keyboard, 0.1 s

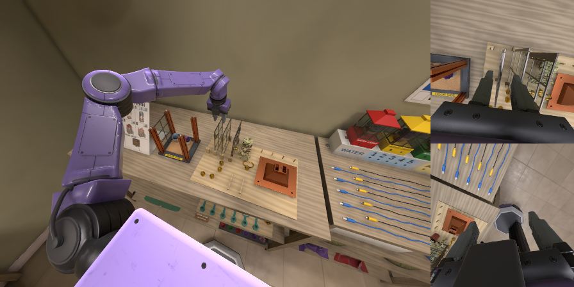R 612 293 81, 0 100 0, 32 0 -95, 94. L 23 467 553, 8 98 19, 93 0 -37, 34. Base. Head 26 50. Camera 694, 0 77 64, 100 0 0

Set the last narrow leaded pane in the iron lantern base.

L> f7
